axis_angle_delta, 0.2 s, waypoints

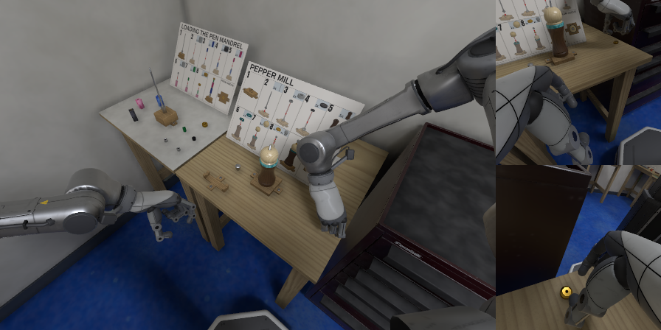R 384 -278 42, -1 -25 -97, -100 3 0, 18, tips 16 26 122, 17 74 123, 7 47 80, -11 44 70. L 400 145 63, -39 -28 -88, -59 81 0, 27, tips 15 -21 122, 17 -81 123, 7 -47 80, -11 -43 71. Base. Camera 132 -8 624, 64 -7 -76, -11 -99 0

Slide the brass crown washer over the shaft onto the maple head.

right position: 0.0 -0.2 -1.2; gripper: 1.9; thumb: 0.0 0.0 0.0; index: 0.0 0.2 0.0; middle: 0.0 0.0 0.0; ring: 0.0 0.0 0.1
left position: 0.0 0.0 0.0; gripper: 2.7; thumb: 0.0 0.1 0.0; index: 0.0 0.0 0.0; middle: 0.0 0.0 0.0; ring: 0.0 0.0 0.0
base: 0.0 0.0 0.0
